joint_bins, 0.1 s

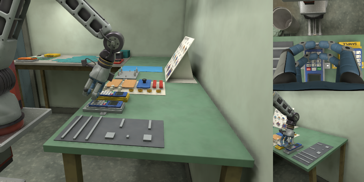R joints -10 20 114 4 71 -83, 684 81 867, -44 0 -90, 0 100 0, 6, tips 19 -14 131, 18 8 131, -18 9 131, -18 -9 131. Torso joints 263. Base. Camera 964 -663 1141, -11 95 -31, 99 12 0

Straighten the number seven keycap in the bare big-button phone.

128 128 128 128 128 128 1 128 129 128 128 128 128 128 128 128 128 129 128 128 128 128 128
